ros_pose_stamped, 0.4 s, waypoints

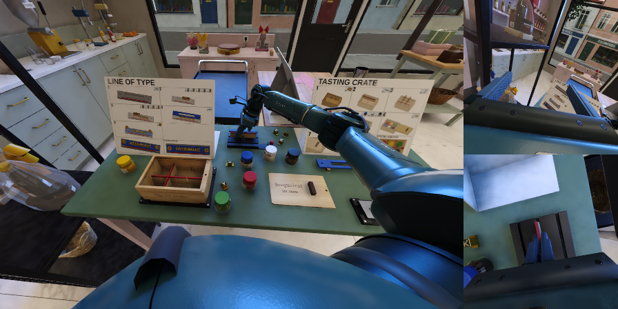R 629 -234 32, 15 36 -92, 92 -39 -1, 4. L 300 381 494, 99 10 -7, 11 -99 8, 110. Base. Head -19 46. Camera 106 -26 477, 66 -23 -72, -32 -95 0
right_pose: {position: {x: 0.6286, y: -0.2341, z: 0.0325}, orientation: {x: -0.817, y: -0.541, z: -0.163, w: 0.112}}
right_gripper: {position: 0.0037}
left_pose: {position: {x: 0.3003, y: 0.3806, z: 0.4936}, orientation: {x: -0.728, y: -0.066, z: -0.682, w: 0.006}}
left_gripper: {position: 0.1100}
base: {forward: 0.0000, left: 0.0000, turn_left: 0.000}
head: {pan: -0.329, tilt: 0.799}

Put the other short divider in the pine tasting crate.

right_pose: {position: {x: 0.6286, y: -0.2341, z: 0.0429}, orientation: {x: -0.817, y: -0.541, z: -0.164, w: 0.112}}
right_gripper: {position: 0.0000}
left_pose: {position: {x: 0.3003, y: 0.3806, z: 0.4937}, orientation: {x: -0.728, y: -0.066, z: -0.682, w: 0.006}}
